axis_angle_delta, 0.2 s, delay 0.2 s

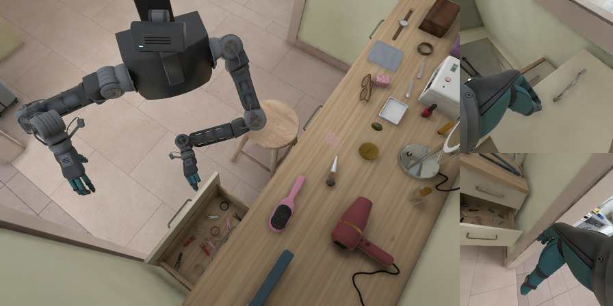R 391 -400 501, 0 0 -100, 100 0 0, 96, tips 15 -12 123, 21 106 124, 4 106 125, -13 107 122. L 455 -69 167, 82 8 -57, -58 15 -80, 0, tips 14 -43 124, 17 -54 126, 6 -44 68, -10 -41 60. Base. Camera 894 -39 1489, -38 12 -92, 34 94 -2

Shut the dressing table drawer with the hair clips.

right position: 0.1 0.1 0.0
left position: 5.4 3.7 -0.2; rotation: 0.00 -0.52 0.86 5.4; thumb: 0.0 -0.3 -0.1; index: 0.0 0.3 -0.1; middle: 0.0 0.0 0.0; ring: 0.0 0.0 0.0
base: 0.0 0.0 0.0
